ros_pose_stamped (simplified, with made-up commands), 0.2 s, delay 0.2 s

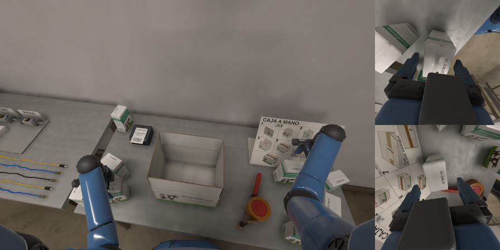R 487 -541 217, 0 0 -100, -100 9 0, 94. L 388 362 159, 0 0 -100, -98 -22 0, 90. Base. Head 0 52. Camera 106 0 975, 62 0 -78, 0 -100 0
right_pose: {position: {x: 0.4869, y: -0.5413, z: 0.2169}, orientation: {x: -0.673, y: 0.740, z: 0.001, w: 0.000}}
right_gripper: {position: 0.0940}
left_pose: {position: {x: 0.3882, y: 0.3621, z: 0.1586}, orientation: {x: -0.780, y: 0.626, z: 0.002, w: 0.001}}
left_gripper: {position: 0.0904}
base: {forward: 0.0000, left: 0.0000, turn_left: 0.000}
head: {pan: 0.001, tilt: 0.900}

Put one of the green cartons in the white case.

right_pose: {position: {x: 0.4871, y: -0.5414, z: 0.2169}, orientation: {x: -0.673, y: 0.740, z: 0.001, w: 0.000}}
left_pose: {position: {x: 0.3882, y: 0.3629, z: 0.1517}, orientation: {x: -0.780, y: 0.626, z: 0.002, w: 0.002}}
left_gripper: {position: 0.0504}
base: {forward: 0.0001, left: 0.0000, turn_left: 0.000}
